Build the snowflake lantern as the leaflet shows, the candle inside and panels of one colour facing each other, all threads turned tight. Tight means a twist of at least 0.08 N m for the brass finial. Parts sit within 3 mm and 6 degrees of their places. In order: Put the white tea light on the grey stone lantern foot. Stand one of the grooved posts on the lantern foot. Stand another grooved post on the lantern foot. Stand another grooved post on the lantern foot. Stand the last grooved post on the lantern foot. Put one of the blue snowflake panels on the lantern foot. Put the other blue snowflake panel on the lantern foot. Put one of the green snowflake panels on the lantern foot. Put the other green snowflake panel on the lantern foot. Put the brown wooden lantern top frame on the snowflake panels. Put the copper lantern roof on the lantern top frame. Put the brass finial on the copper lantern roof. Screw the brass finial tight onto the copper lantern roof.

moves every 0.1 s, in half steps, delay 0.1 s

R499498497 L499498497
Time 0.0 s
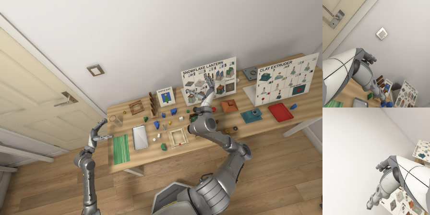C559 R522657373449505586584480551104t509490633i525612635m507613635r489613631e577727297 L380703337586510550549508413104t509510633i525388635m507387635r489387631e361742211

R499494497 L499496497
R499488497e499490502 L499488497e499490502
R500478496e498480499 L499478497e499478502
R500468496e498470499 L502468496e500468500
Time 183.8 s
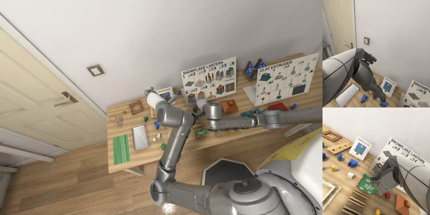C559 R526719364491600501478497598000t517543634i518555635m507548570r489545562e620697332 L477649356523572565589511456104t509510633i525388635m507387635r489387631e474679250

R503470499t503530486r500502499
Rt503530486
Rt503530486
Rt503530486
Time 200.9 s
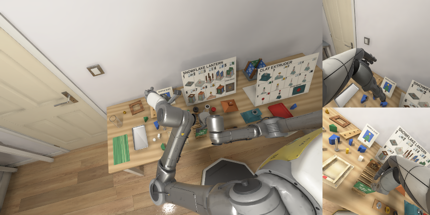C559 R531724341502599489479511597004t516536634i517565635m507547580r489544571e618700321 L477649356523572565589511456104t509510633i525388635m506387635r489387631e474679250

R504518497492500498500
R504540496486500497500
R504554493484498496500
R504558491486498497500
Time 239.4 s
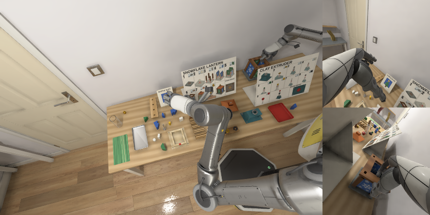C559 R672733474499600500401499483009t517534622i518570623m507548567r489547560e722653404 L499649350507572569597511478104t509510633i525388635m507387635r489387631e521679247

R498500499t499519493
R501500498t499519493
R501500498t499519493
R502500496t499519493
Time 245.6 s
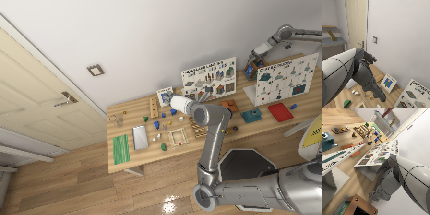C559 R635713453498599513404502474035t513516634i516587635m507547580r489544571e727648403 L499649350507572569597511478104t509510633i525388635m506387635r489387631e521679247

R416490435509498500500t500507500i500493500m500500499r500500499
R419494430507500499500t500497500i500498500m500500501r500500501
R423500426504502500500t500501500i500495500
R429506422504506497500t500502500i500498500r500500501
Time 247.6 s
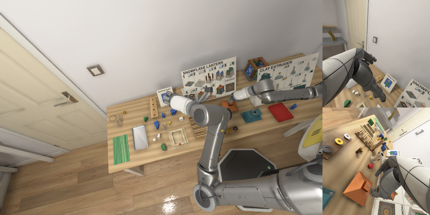C559 R596740391497596529400500491026t514521634i516581636m506547580r489544571e708693368 L499649350507572569597511478104t509510633i525388635m507387635r489387631e521679247

hold
R502500501
R503500504
hold
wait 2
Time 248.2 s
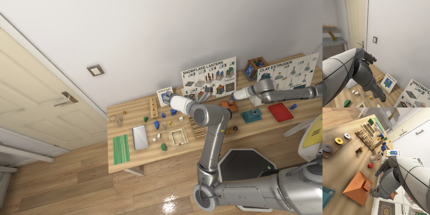C559 R596740391497596529400500491026t514521634i516581636m506547580r489544571e708692368 L499649350507572569597511478104t509510633i525388635m507387635r489387631e521679247

R500518504
R500540513
R498554517
R498556517
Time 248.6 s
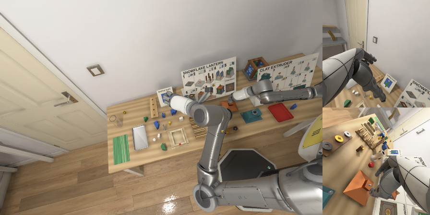C559 R596744393498596529400500491026t514521634i516581636m506547580r489544571e707693368 L499649350507572569597511478104t509510633i525388635m506387635r489387631e521679247

R499548511
R502534505
R502518501
hold
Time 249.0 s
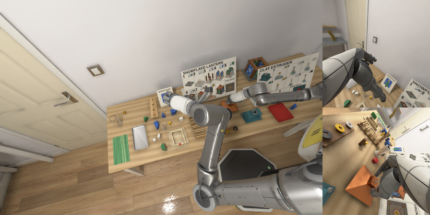C559 R595755396498596529400500491026t514521634i516581636m506547580r489544572e705694367 L499649350507572569597511478104t509510633i525388635m507387635r489387631e521679247

hold
Rt500501501i500498500
Rt501504501i500495500
Rt501505500i500495500
Rt501506500i500494500
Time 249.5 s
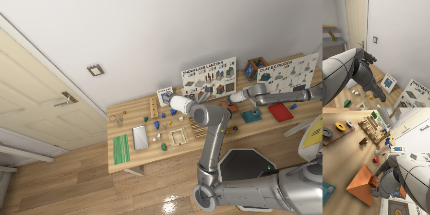C559 R595755396497596529400500491023t514523635i517578636m506546580r489544572e705694366 L499649350507572569597511478104t509510633i525388635m506387635r489387631e521679247

Rt501505500i500494500
Rt501504500i500494500
Rt501505500i500494500
Rt501505500i500499500
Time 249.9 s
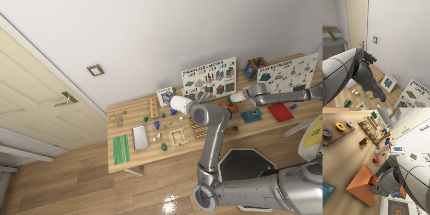C559 R595755396497596529400500491015t515528634i517573636m506546580r489544572e705694366 L499649350507572569597511478104t509510633i525388635m506387635r489387631e521679247

Rt500506499i500492498m500501499r500500499
Rt501518495i502481494m501500497r500500497
Rt503528489i505470488m501500496
Rt503530488i505469487r500500497
Rt503531488i503468487m500500497r500500497
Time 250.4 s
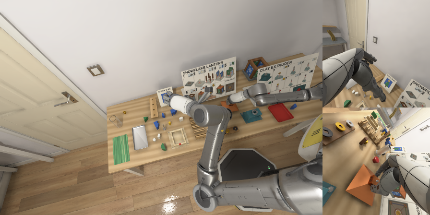C559 R595755396497596529400500491011t515531634i522570636m507547577r489544569e705694366 L499649350507572569597511478104t509510633i525388635m507387635r489387631e521679247

Rt503531488m500500497r500500497
Rt504531488m500500497r500500497
Rt505532488m500500497r500501497
Rt505532488m500500497r500501497
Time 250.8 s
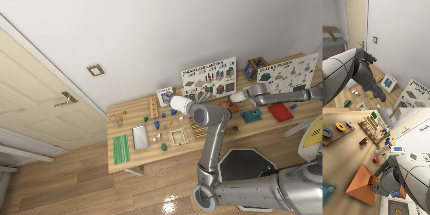C559 R595755395497596529400500491012t515530634i520570636m507547573r489544565e705694366 L499649350507572569597511478104t509510633i525388635m506387635r489387631e521679247

R503496499t505532488m500500497r500501497
R503480499
R501462498t505532488m500501498r500501498
R500452500
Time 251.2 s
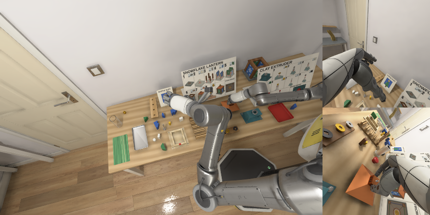C559 R595753396497596529400500491012t515530634i520570636m507547570r489545562e706694367 L499649350507572569597511478104t509510633i525388635m507387635r489387631e521679247

R501452498
R501468498t506532488m500501498r500501499
hold
hold
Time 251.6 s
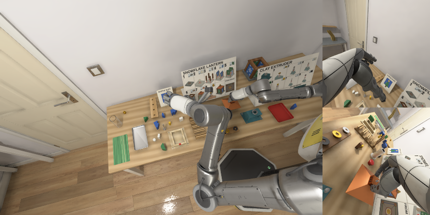C559 R595745396497596529400500491012t515531634i520570636m507549568r489547560e707692370 L499649350507572569597511478104t509510633i525388635m506387635r489387631e521679247

hold
R500474513496504500500e493498514
R496448530490508497500e487488534
R495424545487512496500
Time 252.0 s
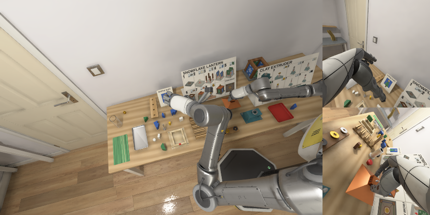C559 R595741398499597526400501493012t515531634i520570636m507549567r489547560e706691373 L499649350507572569597511478104t509510633i525388635m506387635r489387631e521679247

R495408555485514495500
R499400560483512494500
R505398561483510494500
R513400563485508495500
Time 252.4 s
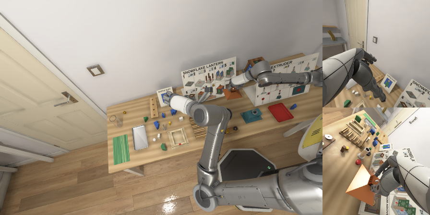C559 R595721411505599515400504502012t515531634i520570636m507549567r489547560e702683388 L499649350507572569597511478104t509510633i525388635m507387635r489387631e521679247

R520402564488506496500t508532488
R529406566490502497500t508532488
R538412566492498498500t508532488
R550418565496494500500t508532488
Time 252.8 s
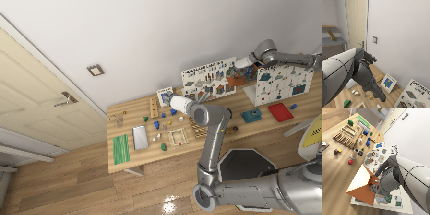C559 R601702424507600507400507503012t515531634i520570636m507549567r489547560e705669401 L499649350507572569597511478104t509510633i525388635m506387635r489387631e521679247

R559424565500490500500t508532488e541434534
R570434566504486502500t508532488e549438522
R577446565505484503500t509532488
R586464565507486504500t509532488
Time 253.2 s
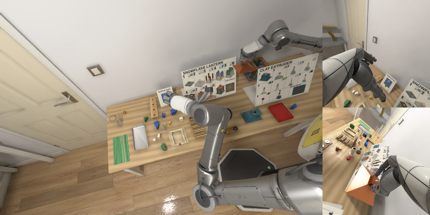C559 R612689437505599509400505495012t515531634i520570636m507549567r489547560e713659406 L499649350507572569597511478104t509510633i525388635m506387635r489387631e521679247

R590482565509490504500t509532488
R591506564510492503500t509532488
R589522563510496503500t509532488
R586538556512498504500t509532488e539502468
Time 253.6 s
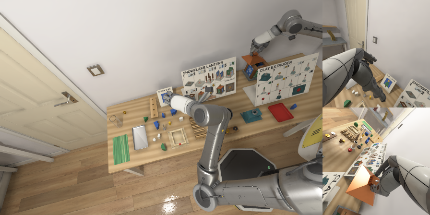C559 R631688451501599516401503488012t515531634i520570636m507549567r489547560e727649403 L499649350507572569597511478104t509510633i525388635m506387635r489387631e521679247

R583550553512500504500t510532488e531516464
R580560549512502504500t510532487e524520465
R580562547512504504500t510532487
R576566545512504504500t510532488
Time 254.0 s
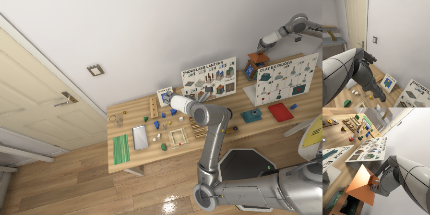C559 R649699464497597524401500488012t515531634i520570636m507549567r489547560e735650396 L499649350507572569597511478104t509510633i525388635m507387635r489387631e521679247

R569568541511502505500t510531488
R544568524508502502500t510531488
R519566507t510531488
R503550499503500499500t511532488
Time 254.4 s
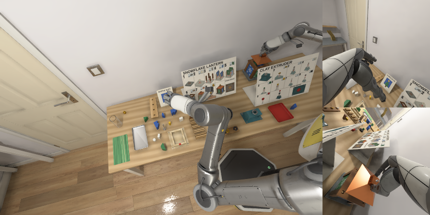C559 R661716472495596529401497490012t515531634i520570636m507549567r489547560e735657390 L499649350507572569597511478104t509510633i525388635m507387635r489387631e521679247

R499532497t511532488
R498512495t511531488
R500502496t511531488
Rt511532488
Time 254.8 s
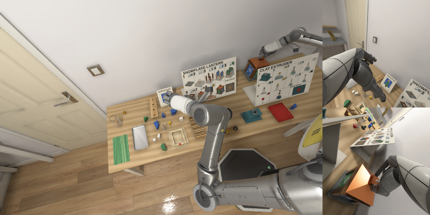C559 R661721472494595530401497490012t515531634i520570636m507549567r489547560e734659389 L499649350507572569597511478104t509510633i525388635m507387635r489387631e521679247

Rt511532488
Rt512532488
Rt512532488
R497494496t512532488
Rt512532488
R498494495t512532488
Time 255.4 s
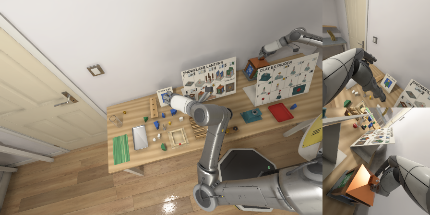C559 R661721472495595530401498490012t515531634i520570636m507549567r489547560e734659389 L499649350507572569597511478104t509510633i525388635m506387635r489387631e521679247

Rt512532488
Rt512532488
Rt513532488
R501498498t513532488
Rt513532488
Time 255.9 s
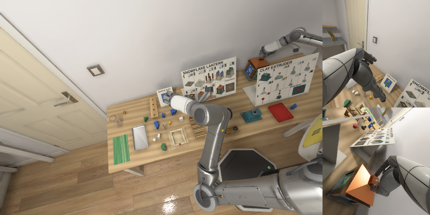C559 R661721472495595530401498490012t515531634i520570636m507549567r489547560e734659389 L499649350507572569597511478104t509510633i525388635m507387635r489387631e521679247

R502498496499500502500t513532488
R502498496t513532488
R500500496t513532487
R499500497t514532487
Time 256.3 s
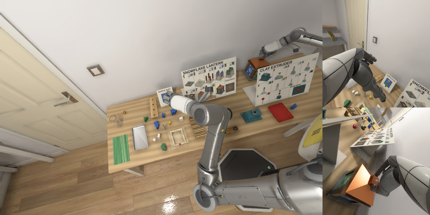C559 R661721472494595529401497490012t515531634i520570636m507549567r489547560e734659389 L499649350507572569597511478104t509510633i525388635m507387635r489387631e521679247

R499500497t514532487
Rt514532487
R500500496t514531488
Rt514531488
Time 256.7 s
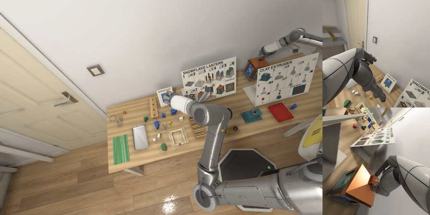C559 R661722472494595529401497490012t515531634i520571636m507549567r489547560e734660389 L499649350507572569597511478104t509510633i525388635m506387635r489387631e521679247

R501500498t514531488
R501500498t514532487
R499502497t515532487
R500502496t515531487
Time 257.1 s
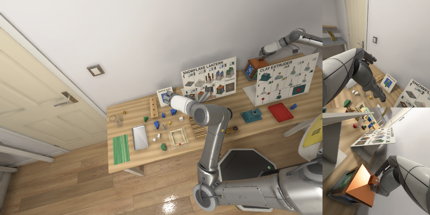C559 R661723472494595529401497490012t515531634i520571636m507549567r489547560e734660389 L499649350507572569597511478104t509510633i525388635m507387635r489387631e521679247

R500500496t515531487
R500500496t515531487
R499502497t515531488
Rt515531488
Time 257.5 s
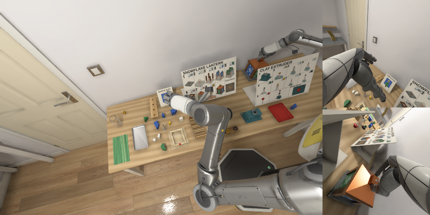C559 R661724472494595529401497490012t515532634i520571636m507549567r489547560e733661389 L499649350507572569597511478104t509510633i525388635m506387635r489387631e521679247

Rt515531488
Rt515531488
Rt515531488
Rt515531488
Rt515531488
R499500497t508516495i500482494
Rt500499500i500499500
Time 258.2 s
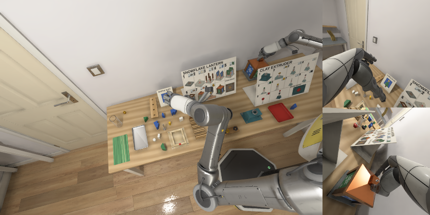C559 R661724472494595529401497490012t515532634i520571636m507549567r489547560e733661389 L499649350507572569597511478104t509510633i525388635m507387635r489387631e521679247

Ri500501500
Ri501501500
Rt500501500i500501500
R501498498t500500499i501501500
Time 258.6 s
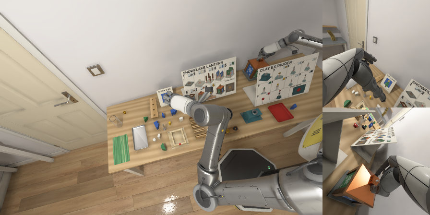C559 R661724472494595529401497490016t515529634i519573636m507549567r489547560e733661389 L499649350507572569597511478104t509510633i525388635m507387635r489387631e521679247

Rt500496500i501505500m500500501r500500501
Rt499492500i499508500m500499506r500498505
Rt498492500i497508499r500497507
Rt499495500i497503499m500500506r500497507
Rm500500506r500499506
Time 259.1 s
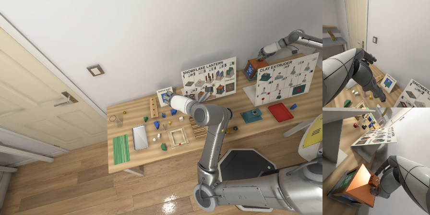C559 R661724472494595529401497490025t514522634i519580636m507548572r489545564e733661389 L499649350507572569597511478104t509510633i525388635m506387635r489387631e521679247

Ri499499500m499500506r500500504
Rm499499505
Rr500500501
Rm500500501r500500501
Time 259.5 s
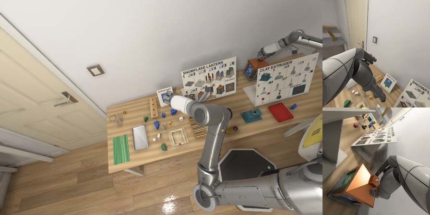C559 R661724472494595529401497490027t514520634i517581635m506547579r489544570e733661389 L499649350507572569597511478104t509510633i525388635m507387635r489387631e521679247

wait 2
R501472494
R501444489
R496426476501500498500
R493422461504502497500
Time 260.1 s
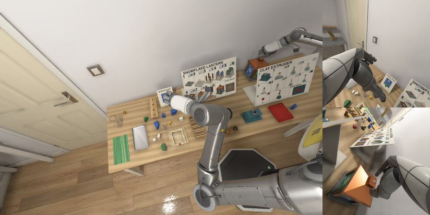C559 R661717471494595529401497490027t514520634i517581635m506547580r489544571e737656389 L499649351507572569597511478104t509510633i525388635m507387635r489387631e521679247

R486422439504506496500
R479424422502510496500
R475424420496512498500
R477426430492514498500e517486488
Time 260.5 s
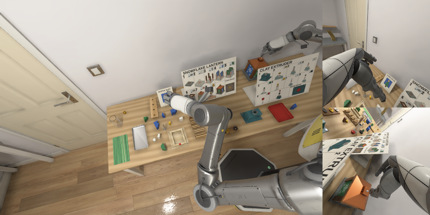C559 R658700458499595532400500495027t514520634i517581635m506547580r489544571e746650383 L499649350507572569597511478104t509510633i525388635m506387635r489387631e521679247

R481438448491514500500
R485456463493512501500
R492476480495506502500
hold
